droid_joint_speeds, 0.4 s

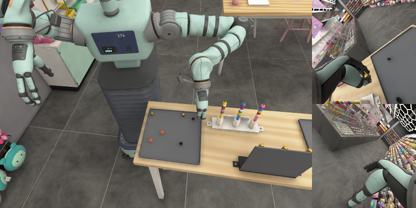R joints 138 56 -89 88 -112 99 -149, 527 -84 1251, 0 0 -100, 100 0 0, 81, tips 13 -10 103, 18 89 104, 3 90 105. L joints -1 87 4 137 75 -81 84, 399 354 923, 0 0 -100, -99 -13 0, 8, tips 13 -30 104, 20 -50 106, 6 -50 105. Torso joints 216. Base. Camera 866 248 1592, -62 -9 -78, -3 100 -9

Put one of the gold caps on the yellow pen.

[0.01, 0.00, 0.00, -0.01, 0.00, 0.01, -0.01, 0.00, 0.000, 0.000, 0.000, 0.000, 0.000, 0.000, 0.000, 0.000, 0.000, -0.57, -0.13, 1.22, -0.30, 0.78, -0.31, -0.57, 1.00, 0.000, 0.000, 0.000, 0.000, 0.000, 0.000, 0.000, 0.000, 0.000, -0.003, 0.000, 0.000, 0.000]
